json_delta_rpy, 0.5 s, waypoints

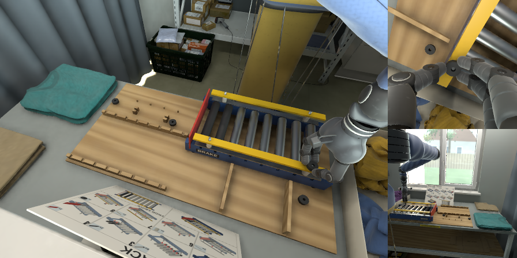R 777 53 134, 0 0 -100, -94 -34 -1, 17, tips 0 -21 176, 15 17 177, -15 19 177. Base. Camera 1105 -225 653, -57 -14 -81, -24 97 0

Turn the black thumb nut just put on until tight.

{"arm": {"position": {"x": -1.9, "y": -1.8, "z": 0.7}, "rotation": {"roll": 0.1, "pitch": 0.2, "yaw": -56.4}, "grip": 0.01, "thumb": {"thumb_x": 0.0, "thumb_y": 20.1, "thumb_z": -8.5}, "index": {"index_x": 0.0, "index_y": -15.7, "index_z": -5.9}, "middle": {"middle_x": 0.0, "middle_y": -15.5, "middle_z": -5.8}}}
